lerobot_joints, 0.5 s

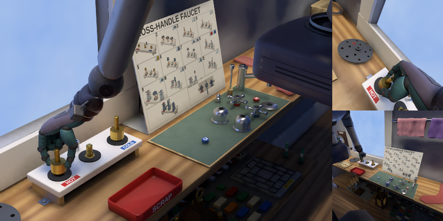R joints -42 77 -5 82 -12 -18 23, 499 382 86, -5 8 -100, 83 56 1, 18, tips 14 24 124, 15 68 125, 6 44 69, -10 42 62, -22 40 55. Torso joints 870. Base. Camera -370 872 734, 64 -61 -47, -69 -73 1
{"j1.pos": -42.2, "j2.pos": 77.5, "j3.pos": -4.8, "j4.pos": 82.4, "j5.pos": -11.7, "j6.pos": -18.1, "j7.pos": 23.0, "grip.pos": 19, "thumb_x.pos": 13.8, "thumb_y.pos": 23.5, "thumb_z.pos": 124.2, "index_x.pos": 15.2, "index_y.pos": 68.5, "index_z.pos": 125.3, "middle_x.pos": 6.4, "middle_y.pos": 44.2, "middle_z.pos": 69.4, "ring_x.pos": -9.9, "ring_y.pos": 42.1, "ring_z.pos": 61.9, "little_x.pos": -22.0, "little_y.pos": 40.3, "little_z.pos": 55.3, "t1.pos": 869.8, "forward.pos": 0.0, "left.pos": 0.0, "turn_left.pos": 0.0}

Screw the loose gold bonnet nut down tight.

{"j1.pos": -42.3, "j2.pos": 77.4, "j3.pos": -4.9, "j4.pos": 82.4, "j5.pos": -11.7, "j6.pos": -17.9, "j7.pos": 23.0, "grip.pos": 24, "thumb_x.pos": 3.2, "thumb_y.pos": 21.1, "thumb_z.pos": 124.2, "index_x.pos": 26.3, "index_y.pos": 71.0, "index_z.pos": 125.5, "middle_x.pos": 6.4, "middle_y.pos": 44.2, "middle_z.pos": 69.5, "ring_x.pos": -9.9, "ring_y.pos": 42.1, "ring_z.pos": 62.0, "little_x.pos": -21.8, "little_y.pos": 40.3, "little_z.pos": 55.3, "t1.pos": 869.8, "forward.pos": 0.0, "left.pos": -0.1, "turn_left.pos": 0.0}
